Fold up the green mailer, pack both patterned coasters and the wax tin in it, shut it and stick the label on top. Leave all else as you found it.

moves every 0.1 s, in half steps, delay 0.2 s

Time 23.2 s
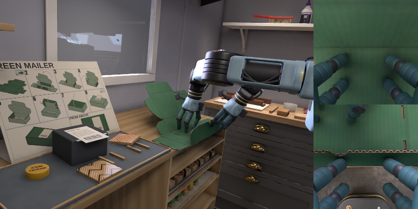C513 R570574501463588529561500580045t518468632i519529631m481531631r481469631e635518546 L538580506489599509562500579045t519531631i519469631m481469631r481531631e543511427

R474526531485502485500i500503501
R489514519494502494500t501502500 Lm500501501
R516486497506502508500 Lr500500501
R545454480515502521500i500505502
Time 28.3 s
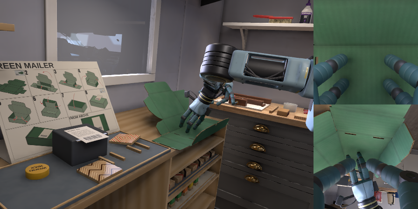C513 R574556543456564437583502444012t519480631i519508631m481581623r481413619e670524557 L540579506461588529560500580045t519531631i519469631m481469632r481532631e540506420

R446528509444538473500
R440530499455532478500r500498499 Lr500505501
R431536486467522486500r500498499 Lr500505501
R428532470481514491500 Lm500501500
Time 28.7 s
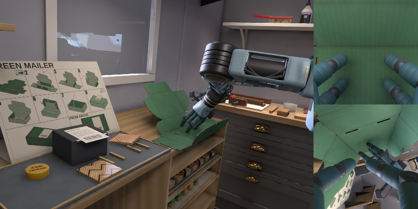C513 R565560544450548428565466432012t519480631i519508631m481584621r481410616e662529555 L540578506457584533560500580045t519531631i519469631m481468632r481531631e540506420

R432524456
R441514445 L492524500
R453504440502500502500
R479500449513490509500
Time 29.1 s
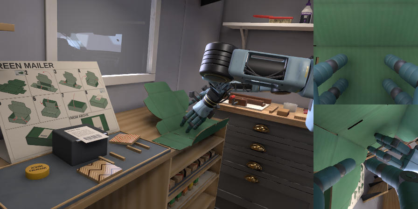C513 R553565539446542427557454432012t519480631i519508631m481585621r481408615e652532551 L540578506457584532560500580045t519531631i519469631m481468631r481531631e540506420

R518500465529474520500
R551502479546460530500r500498498 Lm500501501
R569504486554452535500r500499498
R575508486556454541500r500499499 Lm500502501
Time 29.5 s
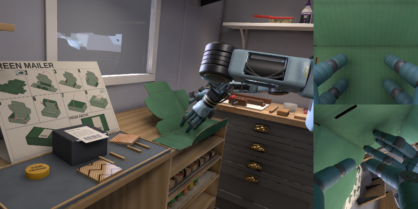C513 R552565531449546427566466433012t519480631i519508631m481585621r481406614e654532552 L540578506457584533560500580045t519531631i519469631m481468631r481531631e540506420

R575512484554460545500r500501501
R563520483549472547500r500504504
R541530484539488546500r500503503 Lr500505502
R515532489526500535500r500502502
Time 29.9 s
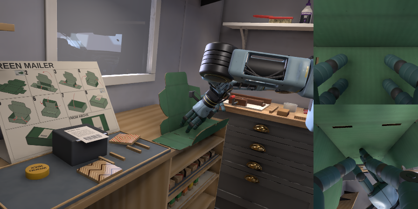C513 R563566529454557431583500445012t519480631i519508631m481585621r481404611e663530555 L540578506457584532560500580045t519531631i519469631m481468631r481531631e540506420

R494528496511508517500r500502501 Lm500503501
R480522505502510502500
R472518507496510494500r500503502
R474522507493510488500r500503503 Lm500503501
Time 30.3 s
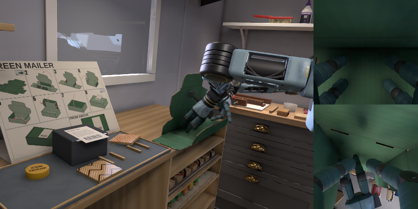C513 R568571527444558440582528450012t519480631i519508631m481585621r481405613e674531556 L540578506457584533560500580045t519531631i519469631m481468631r481531631e540506420

R478528505491512484500m500497502r500502502
R486534503489510485500m500495504
R492536502491508488500m500494505r500503503
R498536498496502492500m500493505r500504504 Lm500503501
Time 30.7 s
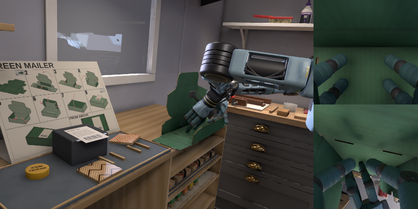C513 R564575528444559442580520443012t519480631i519508631m481586620r481408615e670533555 L540578506457584532560500580045t519531631i519469631m481468631r481531631e540506420

R502534496498500494500
R504534496 L492502498
Ri500503502m500505496r500502502 L493464490500500500500m500503501
Ri500508504m500510493r500502502 L489428475502496498500
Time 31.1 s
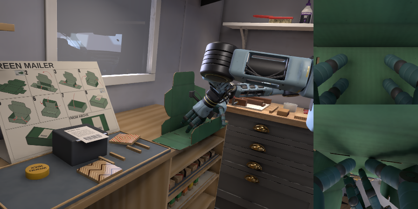C513 R564578527444559441579515441010t519480631i519506630m481581624r481406614e669534554 L540578505456584533560500580045t519531631i519469631m481469631r481532631e540507420

Ri500509504m500511491r500501501 L485404449504490492500m500499499r500499499e486446429
Ri500511505m500509493r500501501e496502498 L472420429507478476500m500498499r500496499
Ri500512505m500503497 L456452422512462457500
R498530504i500513505m500499500 L440486421517446439500r500497499
